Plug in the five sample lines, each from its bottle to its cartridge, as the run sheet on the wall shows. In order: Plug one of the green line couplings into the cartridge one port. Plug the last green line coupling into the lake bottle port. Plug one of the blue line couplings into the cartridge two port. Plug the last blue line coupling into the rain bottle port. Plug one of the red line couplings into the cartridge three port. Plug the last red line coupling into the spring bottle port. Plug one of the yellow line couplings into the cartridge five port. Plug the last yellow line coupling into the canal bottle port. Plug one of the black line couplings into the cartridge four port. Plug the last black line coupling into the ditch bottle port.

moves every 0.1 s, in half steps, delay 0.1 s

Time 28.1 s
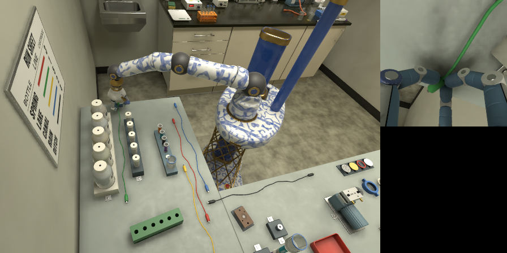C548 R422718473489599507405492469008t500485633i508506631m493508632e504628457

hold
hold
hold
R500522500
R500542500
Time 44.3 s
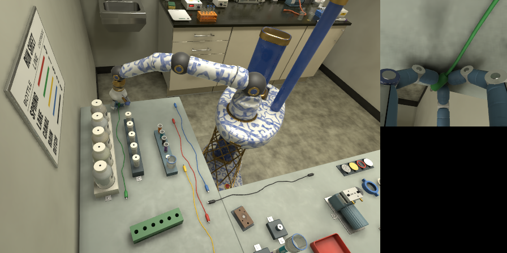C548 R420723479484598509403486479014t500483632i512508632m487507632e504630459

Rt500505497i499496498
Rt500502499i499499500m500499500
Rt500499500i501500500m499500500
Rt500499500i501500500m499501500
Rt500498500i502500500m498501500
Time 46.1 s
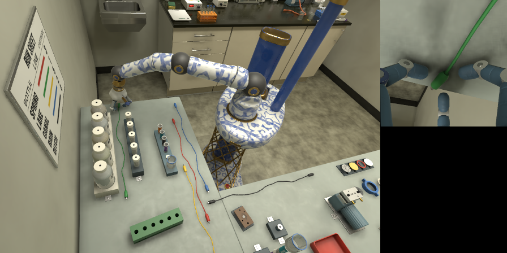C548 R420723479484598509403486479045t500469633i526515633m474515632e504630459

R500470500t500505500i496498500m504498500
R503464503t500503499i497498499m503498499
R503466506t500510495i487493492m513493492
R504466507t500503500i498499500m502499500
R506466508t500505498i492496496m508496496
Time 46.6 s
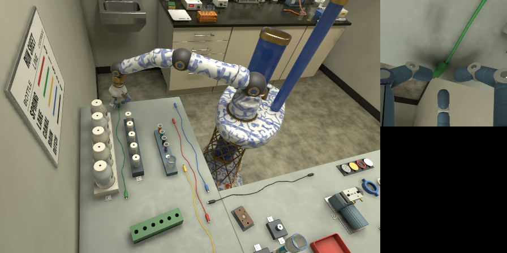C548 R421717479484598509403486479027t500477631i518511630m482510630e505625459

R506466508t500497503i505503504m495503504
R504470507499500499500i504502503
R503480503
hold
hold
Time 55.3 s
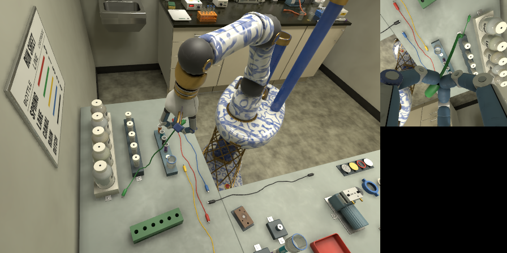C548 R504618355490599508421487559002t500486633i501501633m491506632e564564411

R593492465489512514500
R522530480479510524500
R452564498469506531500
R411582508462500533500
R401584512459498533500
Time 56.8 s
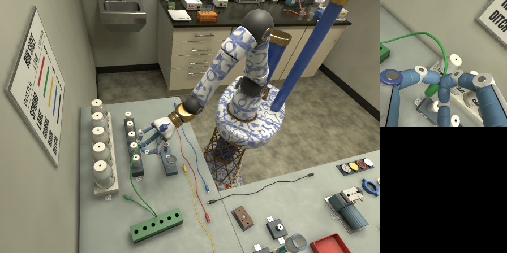C548 R470662365424541449444499583002t500486633i501501633m491506632e555566414

R460582558483512531500
R473572530489506517500
R485546513494502509500
hold
hold
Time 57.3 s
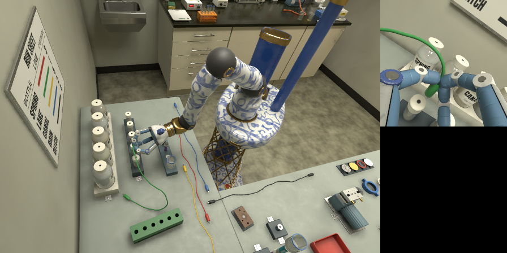C548 R461679377414516452451499587002t500486633i501501633m491506632e533590401

hold
hold
hold
hold
hold
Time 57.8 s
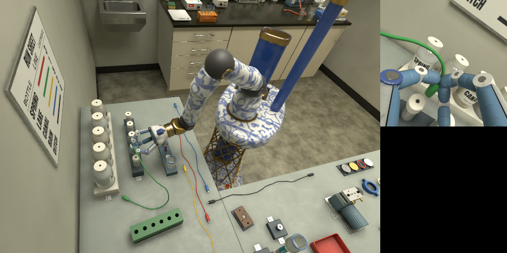C548 R461679377414515452451499587002t500486633i501501633m491506632e533591401

hold
hold
hold
hold
R503514494501500504500
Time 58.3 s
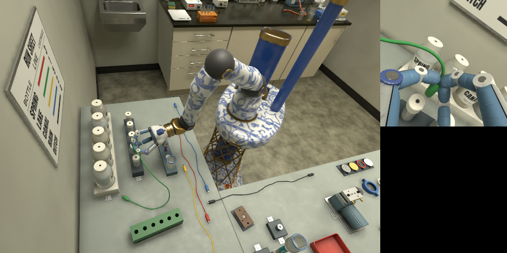C548 R461679377414515452451499587002t500486633i501501633m491506632e533591401

R504526487504500507500
R503528489504500507500
R501522496
R500518500
R500514500
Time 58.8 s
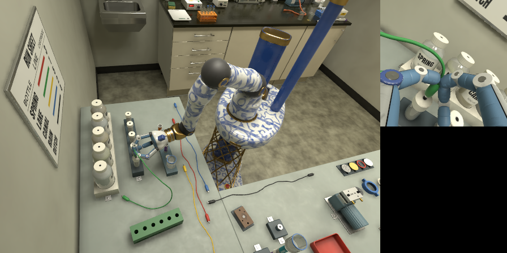C548 R462685376413513452452495587002t500486633i501501633m491506632e531597398

R500512500
R499514501
hold
R500510500
hold
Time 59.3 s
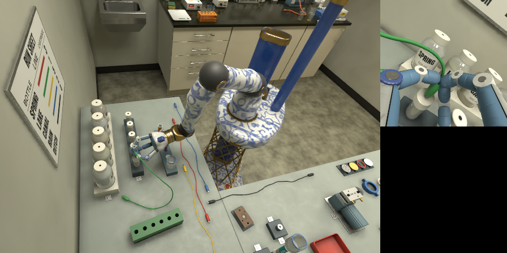C548 R461687376413512452452495587002t500486633i501501633m491506632e529599397

hold
R500516500t500510494i487492489m510493492
R499524501t500517488i480488478m518489483
R499530501t500522482i474484467m524485474
R499526501t500522482i474484467m524485474
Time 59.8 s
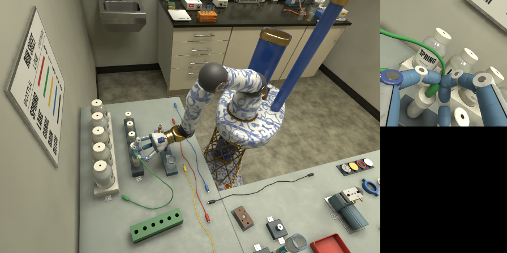C548 R461688376413512452451496587001t500487632i501501632m492506631e529601397

R499526501
R500526500
R501526501
R501524501
R499520501m523485474
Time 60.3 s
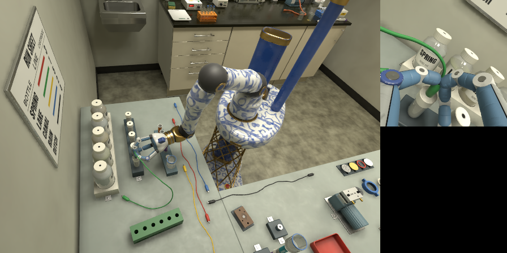C548 R462688376413511452451496587000t500487632i501501632m493506631e528602396

R499516501
R499512501
R499508501
R499504501
R499500501t500521483
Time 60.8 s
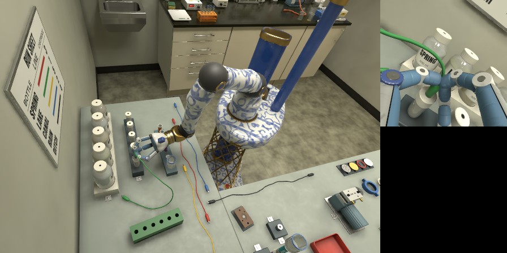C548 R462688375413513452451496587000t500488632i501500632m493506631e529600397

Ri474486469
hold
Rt500521483m523485474
hold
hold
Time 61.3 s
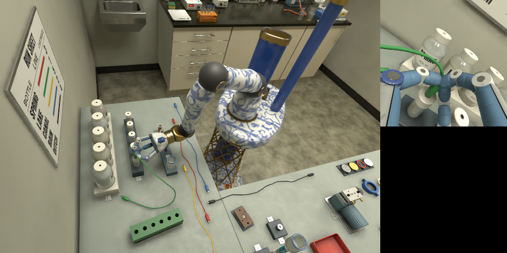C548 R462688375413513452451495587000t500489632i501500631m493506631e529600397

hold
R499500501t500514489i483491480m516489483e504502493
R503496503t500500498i502502495m501498495
R509492506t500490502i517511501m489505501
R524480512t500488503i520512502m488505503
R536464515503500500500t500490501i518510503m490505503
R530436504523496497500t500496499i508504501
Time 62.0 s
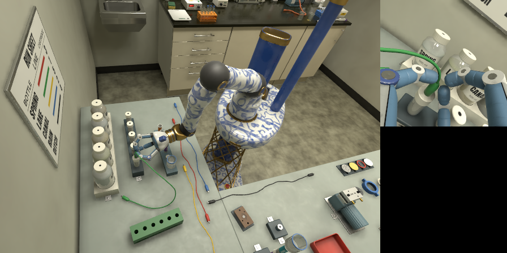C548 R464686377413513452452495587018t500480633i513508631m485509631e531598397

R517408488544490498500t500500499i502501500
R505396474559482497500
R493400465566476495500
R481410451568468494500i499500500
R475422439566462492500
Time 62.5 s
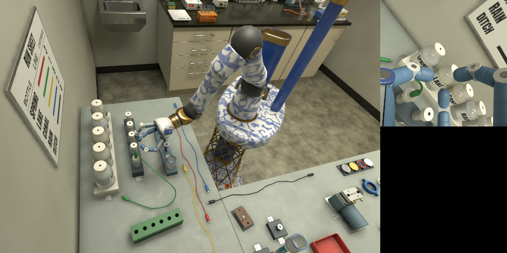C548 R467665373419533452442464573030t500477633i521512632m481511632e553570408

R471444427566460492500
R469468417566460495500
R465502418564460495500
R465528424561458495500
R471554444558456495500e390558513
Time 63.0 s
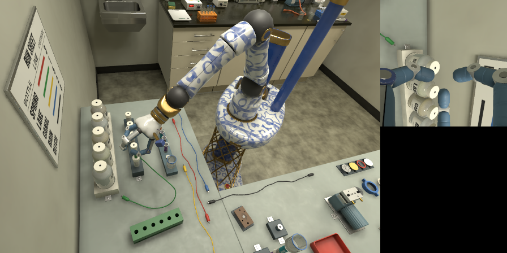C548 R461654353438565457423438517030t500477633i520512632m481512632e555565417

R483580458558452492500
R494596472555450489500
R496602484554448488500
R497604492549444484500
R499604493546442481500
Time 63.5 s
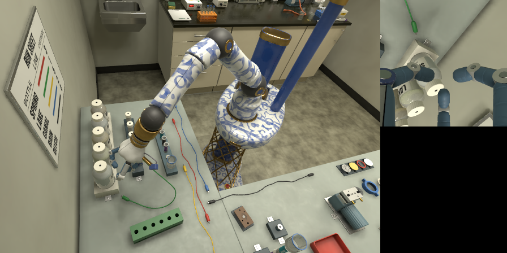C548 R456674344458587475427451454030t500477633i520512632m481512632e530584416

R496602493544440478500
R497600492539440477500
R497598494529446478500
R499588496521456481500
R499556499511472489500
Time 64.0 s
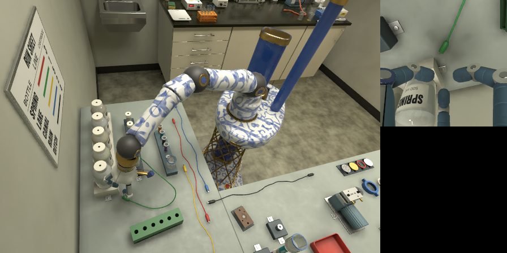C548 R456701343484599494457488410030t500477633i520512632m481512632e516615406

hold
R499500501
hold
R500502497
R506526489499504501500
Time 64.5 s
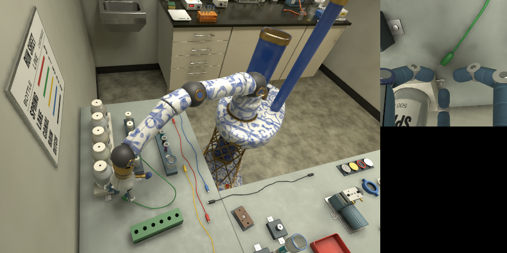C548 R456709343490599498468495405030t500477633i520512632m481512632e516625402

R513556481497508503500
R513566481496508504500
R506554489496506504500
R500540494
R497530497
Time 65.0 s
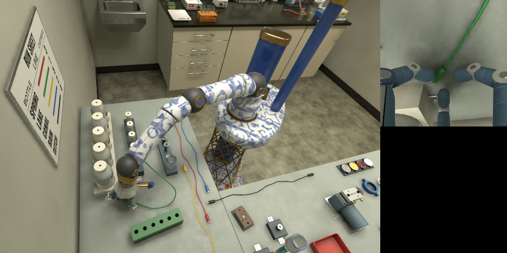C548 R458721340488599496464492407030t500477633i520512632m481512632e516631399

R499518499
hold
hold
R503502500t500504501i496497500m504497500
R504500499
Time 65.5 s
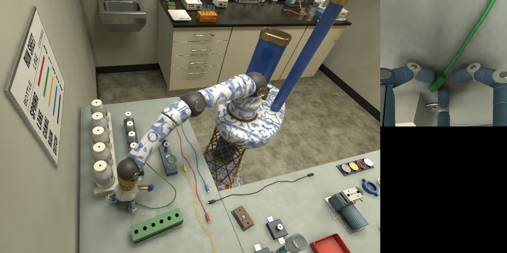C548 R457724339487599496463492407029t500478632i520512632m481512632e517634398

Ri496497500
Rt500503500i496498500m504498500
Rt500503500i496498500m504498500
Rt500503500i496498500m504498500
Rt500498500i496498500m499500500
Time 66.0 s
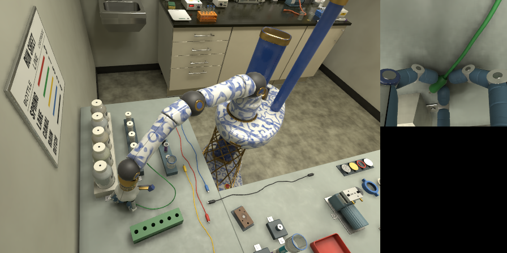C548 R458724339487599496464492407017t500483632i514508632m486508633e517633399

Ri496498500
Rt500501500i498499499m503498499
Rt500505498i496498496m507496496
Rt500507497i494496494m510494494
Rt500507496i493495494m509494494
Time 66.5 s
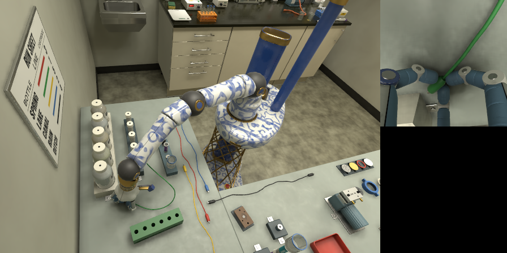C548 R458724339487599496464492407012t500483632i510506632m488507632e517633399

hold
Rt500507497i494496496
hold
R501500501
hold
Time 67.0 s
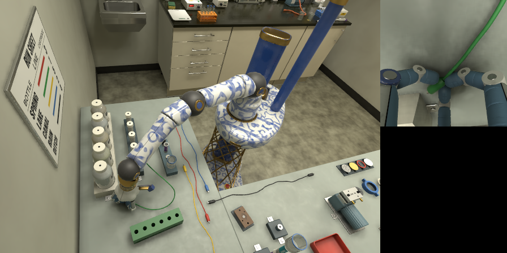C548 R458724339487599496464491407009t500484632i508506630m491507631e517633399

hold
R500500500
hold
R500496500
R500490500
R500480500
R500470500
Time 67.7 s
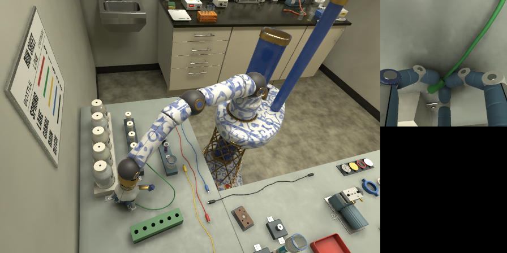C548 R458723339487599496464492407009t500484632i508506630m491507631e517632399

R500458500
R500454500e496474510
R500468500
hold
hold
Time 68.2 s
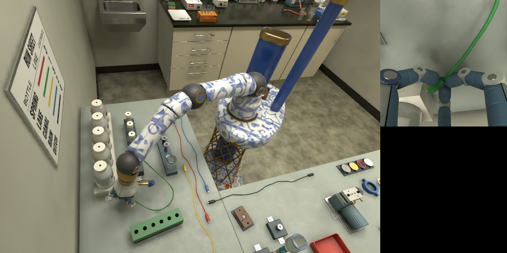C548 R458714339487599496463491407009t500484632i508506630m491507631e516627401

hold
hold
R500524500
R500546500
R500550500
R501536501
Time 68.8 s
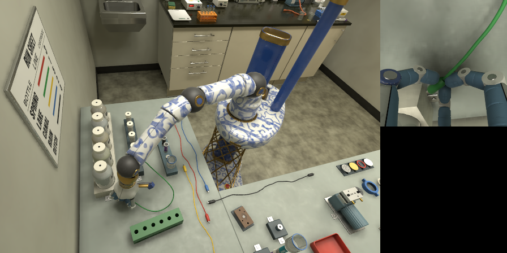C548 R458720339487599496463492407009t500484632i508506630m491507631e516630400

R501520501
hold
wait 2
Rt500506497i496496497m505495496
Rt500501499i502500500m499499499
Rt500495500i509504502m492503501
